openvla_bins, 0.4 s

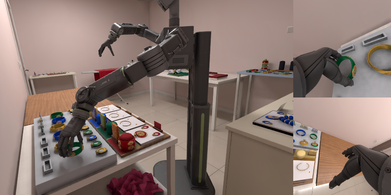R -297 -317 1216, 5 96 27, -100 4 3, 81, tips 13 -10 103, 18 89 104, 3 90 105, -11 90 102, -24 88 86. L -282 191 618, 5 96 27, 47 -26 84, 69, tips 13 1 105, 17 -80 105, 3 -81 105, -10 -76 102, -24 -77 91. Base. Camera 378, -5 -96 -27

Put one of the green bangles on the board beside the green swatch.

128 128 128 128 128 128 255 128 128 128 128 128 128 128 128 128 128 128 128 128 128 128 143 102 162 130 178 143 173 128 128 128 128 128 128 128 128 128 128 128 128 128 128 128 128 128 128
